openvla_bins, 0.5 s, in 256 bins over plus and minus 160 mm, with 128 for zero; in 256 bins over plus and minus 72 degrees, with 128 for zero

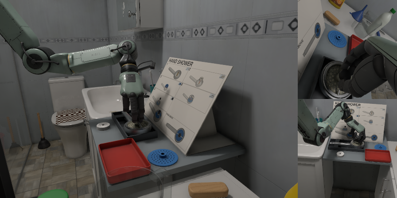R -44 64 743, 1 96 28, 12 28 -95, 22, tips 20 35 148, 31 76 150, 8 75 150, -13 49 72. Base. Camera 342, -2 -96 -28

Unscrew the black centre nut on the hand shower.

128 128 128 127 60 108 15 128 129 127 128 127 127 127 127 127 128 129 125 128 128 128
